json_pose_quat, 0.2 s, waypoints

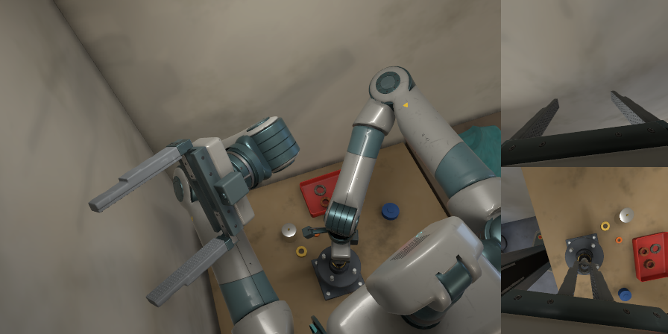R 327 -40 193, 0 0 -100, 84 -54 0, 27. L 238 323 946, -36 88 30, -60 3 -80, 128. Camera -9 212 1379, 53 -12 -84, -45 -88 -16
{"right": {"position": [0.327, -0.040, 0.193], "rotation": [0.001, 0.878, 0.479, 0.002], "gripper": 0.027}, "left": {"position": [0.238, 0.323, 0.946], "rotation": [0.715, -0.588, 0.054, 0.374], "gripper": 0.128}}

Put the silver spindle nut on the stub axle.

{"right": {"position": [0.327, -0.040, 0.183], "gripper": 0.000}, "left": {"position": [0.237, 0.322, 0.946]}}
